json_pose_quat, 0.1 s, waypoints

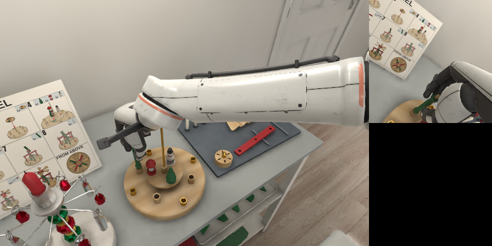R 621 296 141, 4 1 -100, 100 1 4, 22, tips 21 45 176, 34 88 178, 9 88 178, -14 57 94, -30 55 85. Base. Camera 188 417 644, 61 -40 -68, -55 -84 1
{"arm": {"position": [0.621, 0.296, 0.141], "rotation": [0.012, 0.704, 0.710, 0.018], "gripper": 0.022, "thumb": [0.021, 0.045, 0.176], "index": [0.034, 0.088, 0.178], "middle": [0.009, 0.088, 0.178], "ring": [-0.014, 0.057, 0.094], "little": [-0.030, 0.055, 0.085]}, "base": [0.000, 0.000, 0.000]}

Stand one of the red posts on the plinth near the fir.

{"arm": {"position": [0.621, 0.295, 0.197], "rotation": [0.009, 0.707, 0.707, 0.018], "gripper": 0.026, "thumb": [0.021, 0.043, 0.176], "index": [0.034, 0.090, 0.178], "middle": [0.009, 0.090, 0.178]}}
